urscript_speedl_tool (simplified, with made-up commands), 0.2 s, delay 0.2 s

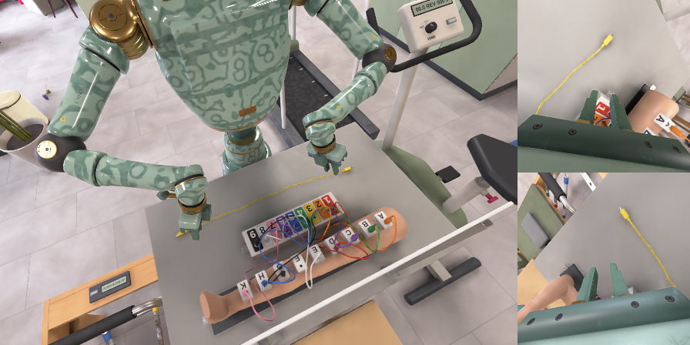R -241 679 240, -17 95 -25, 1 26 97, 23. L 184 693 445, 30 95 -8, 74 -29 -61, 23. Base. Camera 825, -7 84 54, 100 9 0

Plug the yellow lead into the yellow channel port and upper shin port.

right: speedl(in_tool([0.098, 0.105, 0.073, 0.01, 0.47, -0.49]), a=5)
right: rq_move(201)
left: speedl(in_tool([0.127, -0.017, 0.080, 0.03, 0.47, 0.51]), a=5)
left: rq_move(201)
set_base([0.000, 0.000, 0.00])
